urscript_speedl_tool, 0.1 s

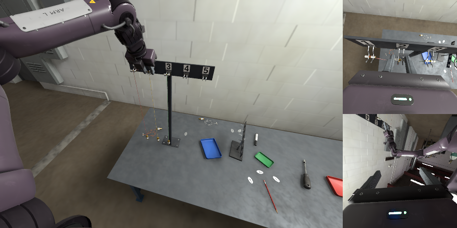R 192 27 69, -75 7 66, -61 30 -73, 110. L -106 257 578, 14 84 52, 97 0 -26, 29. Base. Head 15 42. Camera 889, 0 67 74, 100 0 0

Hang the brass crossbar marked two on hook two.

speedl(in_tool([0.000, 0.000, 0.000, 0.00, 0.00, 0.00]), a=5) # right
rq_move(0) # right
speedl(in_tool([-0.006, -0.003, 0.019, 0.00, 0.00, 0.00]), a=5) # left
rq_move(208) # left
set_base([0.000, 0.000, 0.00])
set_head([0.00, 0.00])
